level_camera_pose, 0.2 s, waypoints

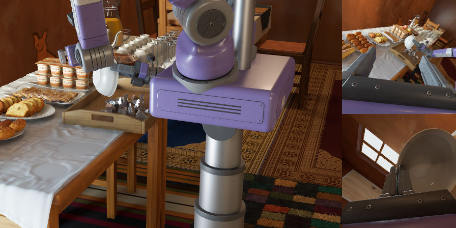R -194 529 2011, -98 -20 -7, -19 67 72, 8. L -218 334 1431, -27 19 94, 94 -17 31, 94. Camera 715, 1 33 94, 100 -3 0
R451632753402480493481567572008 L445583608473519594594483531094

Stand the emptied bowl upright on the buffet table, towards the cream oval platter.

R451631751402482488479562575000
